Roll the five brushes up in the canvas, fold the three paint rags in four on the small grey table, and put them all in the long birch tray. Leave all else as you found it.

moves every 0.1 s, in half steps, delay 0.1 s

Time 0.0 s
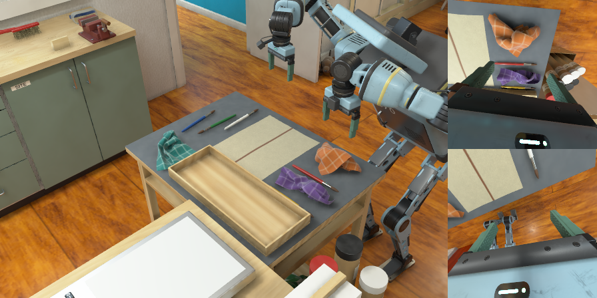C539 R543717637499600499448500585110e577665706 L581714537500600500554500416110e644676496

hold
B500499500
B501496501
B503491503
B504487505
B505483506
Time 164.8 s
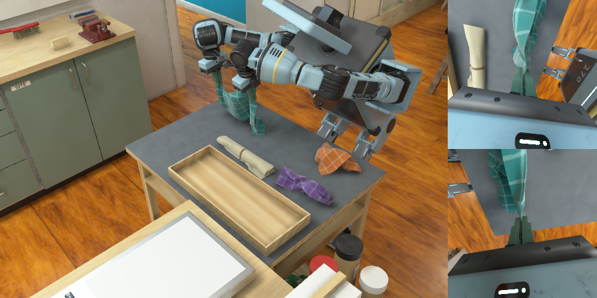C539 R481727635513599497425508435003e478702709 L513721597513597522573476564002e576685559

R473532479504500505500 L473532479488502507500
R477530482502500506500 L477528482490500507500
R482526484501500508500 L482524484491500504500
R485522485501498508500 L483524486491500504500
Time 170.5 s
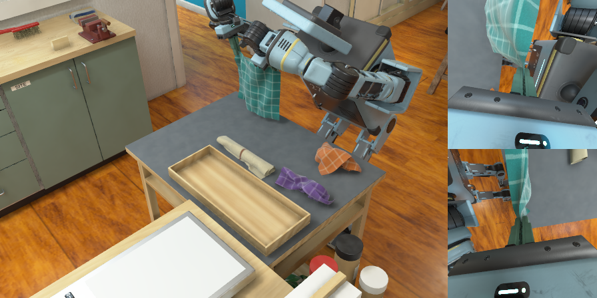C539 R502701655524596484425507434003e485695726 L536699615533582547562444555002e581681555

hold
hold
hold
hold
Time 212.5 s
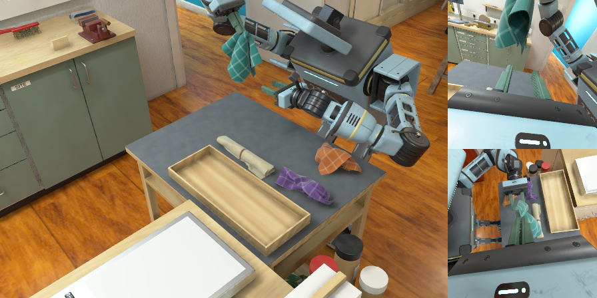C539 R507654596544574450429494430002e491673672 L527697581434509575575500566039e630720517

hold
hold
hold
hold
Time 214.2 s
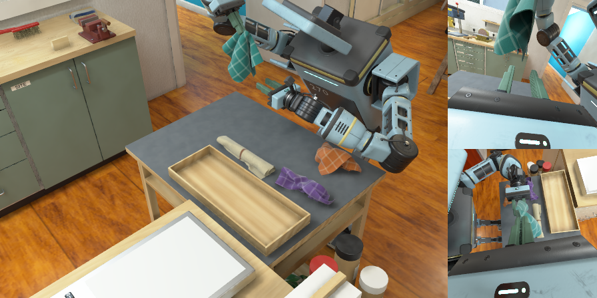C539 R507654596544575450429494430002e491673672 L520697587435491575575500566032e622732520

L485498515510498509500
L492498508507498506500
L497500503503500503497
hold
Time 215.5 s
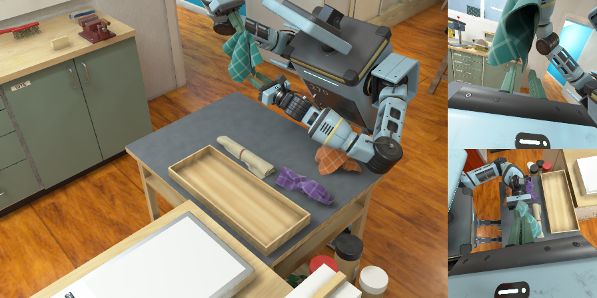C539 R507654596544575450429494430002e491673672 L514694594435484574575500566026e615732523

L483490521497500499500
L487492515
L493496509499500498497
hold
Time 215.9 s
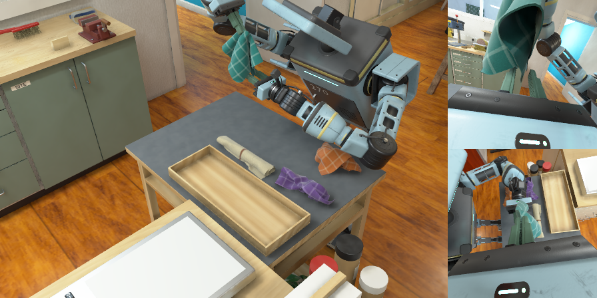C539 R507654596544575450429494430002e491673672 L510692598435486575575500566023e610727524

hold
hold
hold
hold
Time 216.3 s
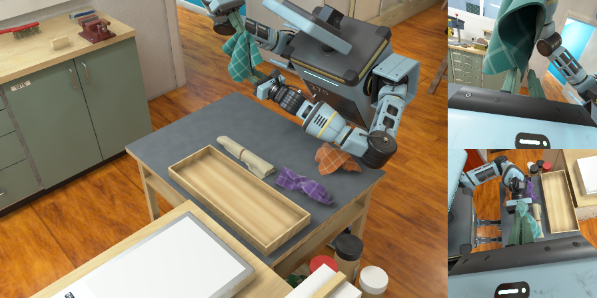C539 R507654596544575450429494430002e491673672 L510692598435486575575500566023e610727524

L500500500500500500497
hold
L500500500500500500497
hold
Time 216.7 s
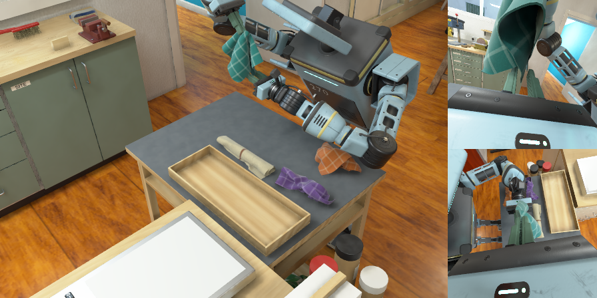C539 R507654596544574450429494430002e491673672 L510692598435486575575500566017e610727524

L500500500500500500497
hold
L500500500500500500497
hold
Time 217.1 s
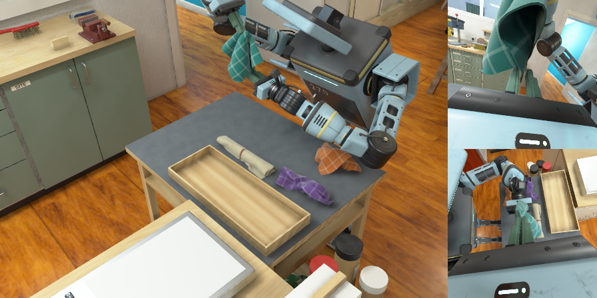C539 R507654596544574450429494430002e491673672 L510692598435486575575500566011e610727524

L500500500500500500497
hold
L500500500500500500497
hold
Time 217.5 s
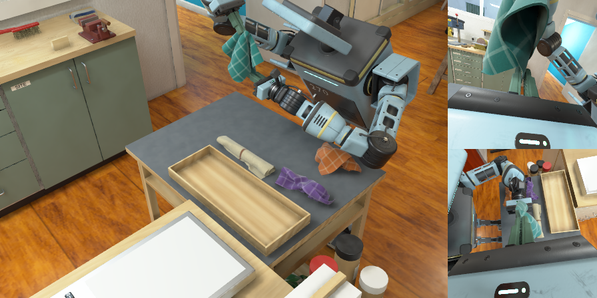C539 R507654596544574450429494430002e491673672 L510692598435486575575500566002e610727524

hold
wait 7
R493502509499500498500 L502498499497500497500
R486508519 L502494499491500493500
R478512529497500497500 L502492499487500490500
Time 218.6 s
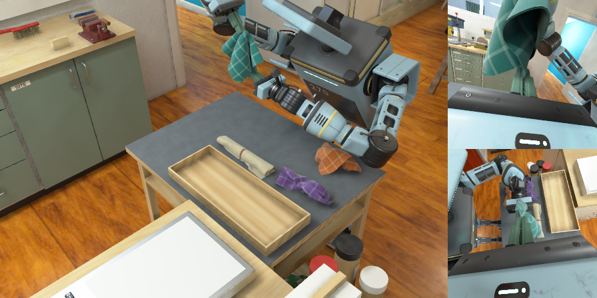C539 R506654597544574450429495430002e491674672 L511692598435488575575500566002e610726523

R475514533497500497500 L502490499486500489500
R472514536497500497500 L502490499483500486500
R471516539498500494500 L504488498482500484500
R470518541498500494500 L504486498480500485500
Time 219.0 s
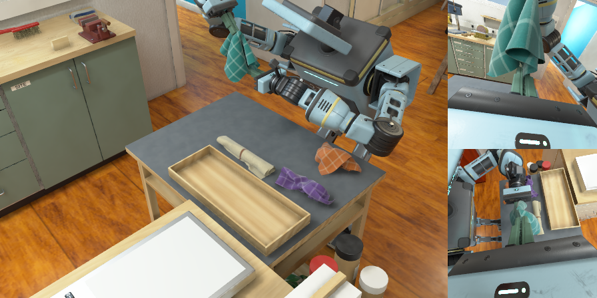C539 R501657604546572448429494430002e486678678 L511690598434503575575500566002e612713522

R469520540497500497500e483524542 L503486497480500485500
R474520535497500497500e486522543 L504486498479500483500
R479520531498500494500 L504486498479500483500
R484524524498500494500 L502486499479500483500
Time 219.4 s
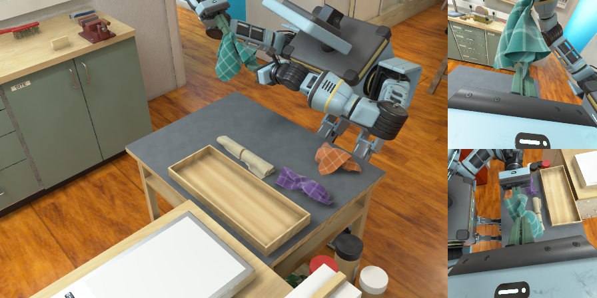C539 R494661612548569446428495430002e482684687 L512686597436522573575500566002e613698524

R488528518497500497500 L500486500479500481500
R491530515497500497500 L502484504476500480500
R492532517496502495500 L502482504473500479500
R492534517 L501480502471500478500
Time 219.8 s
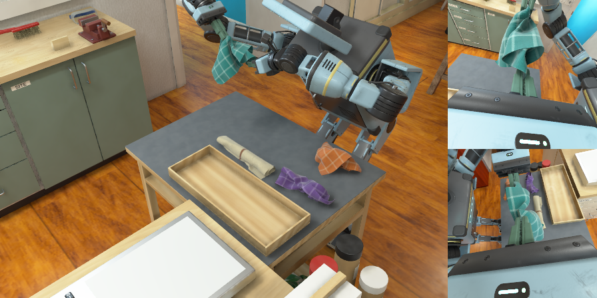C539 R492668616550566444428495431002e480690693 L512683597441543568575500566002e611686528

R491534515498500494500 L501480502470500476500
R493536514498500494500 L503478501472500475500
R493536514496500495500 L503478501473500477500e466456552
R495536513497500497500 L501478502471500478500e459468555
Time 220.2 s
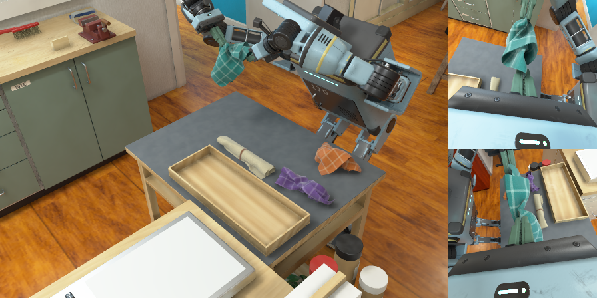C539 R490675619552563442427496432002e478698700 L513678598451566557575500566002e606672538

R494536511497500497500 L501478502473500477500e456472559
R494534511498500496500 L502480499473500479500e456476559
R494530511498502494500 L502480499476500480500e460480559
R496528511 L503482501479500481500e467478560
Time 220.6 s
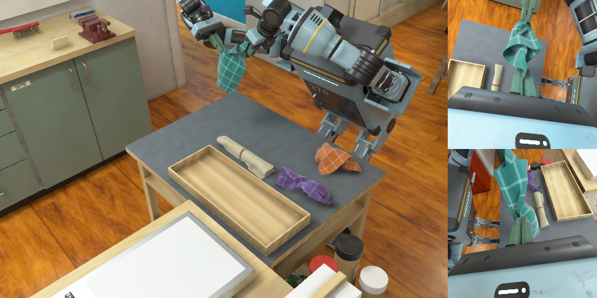C539 R489683622553560440427497432002e477704706 L513674598464583542575500566002e597666550

R496526511499500498500 L503482501480500485500e475476559
R497522508499500498506 L504486498484500487500
R496518506499500498500 L503488497487500490500
R495510504 L503492497493500494500
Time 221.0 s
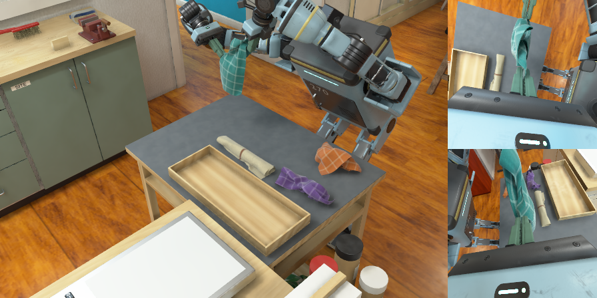C539 R488688623554557439426498433002e478708711 L513671598474592530575500566002e590662562

L501496497
R498502501501500502500
hold
R497502503
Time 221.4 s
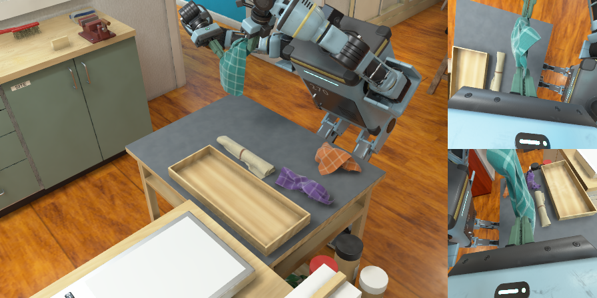C539 R488688623555557438426497432002e478709711 L513670598476593529575500566002e589661566

hold
hold
hold
R496502502501500502524
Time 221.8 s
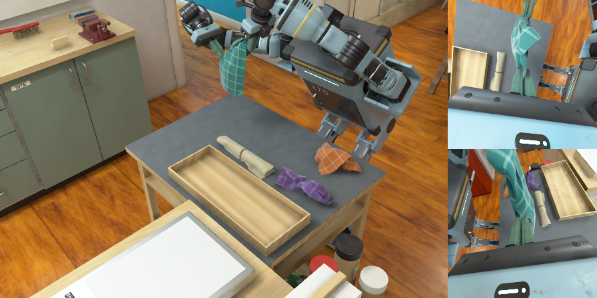C539 R488688624554557438426497432002e478709712 L513670598476593529575500566002e589661566

hold
hold
hold
L500500500
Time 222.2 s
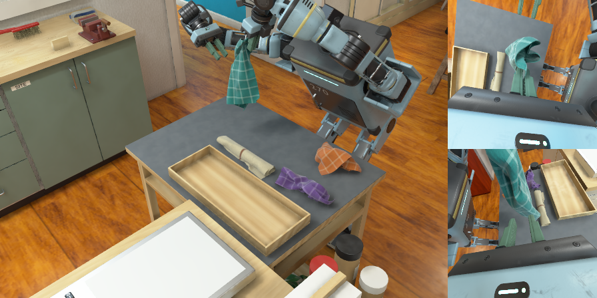C539 R488689624554557438426497432026e478709712 L514670598475593529575500566002e589661566

hold
hold
hold
R495506509499500498500
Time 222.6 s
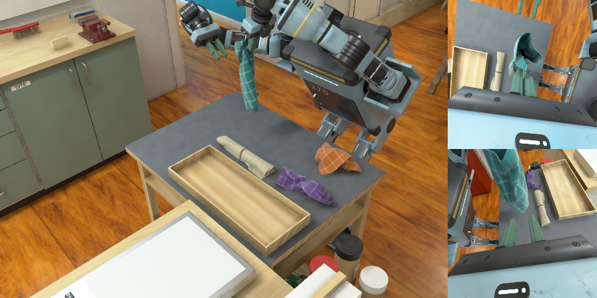C539 R488689624554557438426497432026e478709712 L514670598475593529575500566002e589661566

R488512518
R483520527498502496500
R480524530498502494500e510514539
R482526530498500494500e512514538
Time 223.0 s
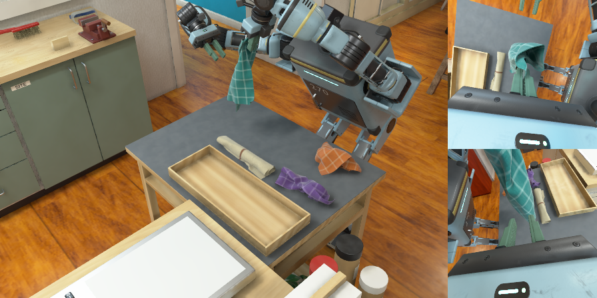C539 R485692628555556437426498433026e478711715 L514670598475593529575500566002e589661566

R485530526496500495500 Le501500502
R491540515496502495500e510518533
R497548508495502493500
R501552506492500492500
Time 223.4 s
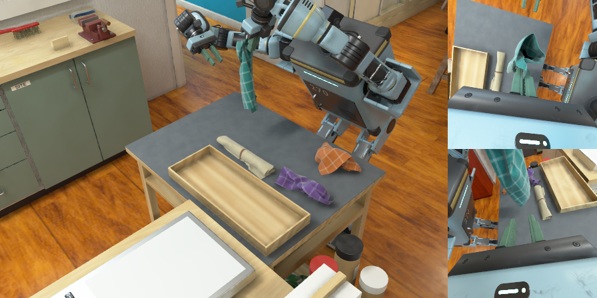C539 R482701633557551435425499434026e481716725 L514670598475593529575500566002e589662566

R500562504492500492500
R500568504492500492500
R502566504492500492500
R502564504492500492500
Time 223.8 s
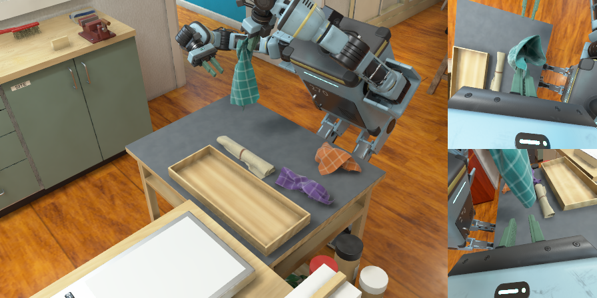C539 R482713633559544433425499434026e484720731 L514670598475593529575500566002e589661566

R502558504495500493500
R499546503496500495500e512504519
R501536502496500495500
R500520500
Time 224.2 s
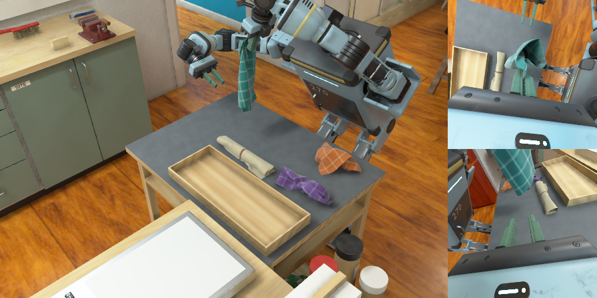C539 R482724634561538431425500434026e487723736 L514670598475593529575500566002e589661566

R500508500
hold
hold
hold
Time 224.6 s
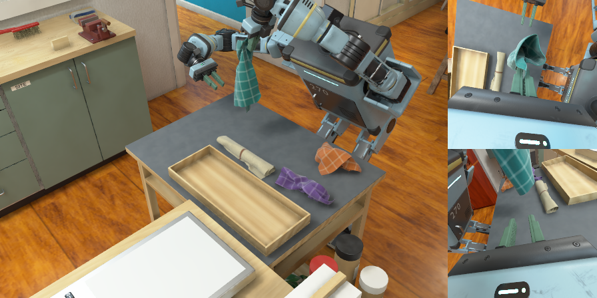C539 R482726634561537431425500434026e488724737 L514670598475593529575500566002e589661566

hold
hold
hold
hold
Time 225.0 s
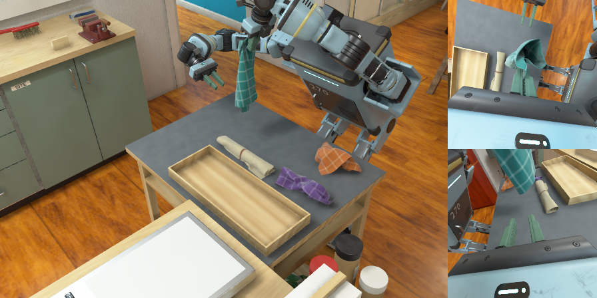C539 R482726634561537431425500434026e487724737 L514670598475593529575500566002e589661566

hold
hold
hold
hold
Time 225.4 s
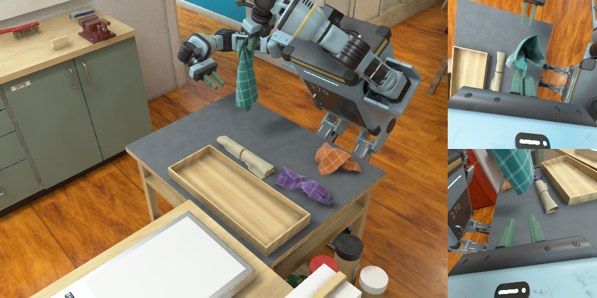C539 R482726634561537431425500434026e487724737 L514670598475593529575500566002e589661566

hold
hold
hold
hold
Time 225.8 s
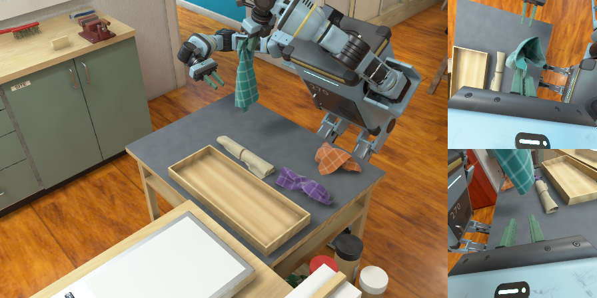C539 R482726634561537431425500434026e487724737 L514670598475593529575500566002e589661566

hold
hold
hold
hold
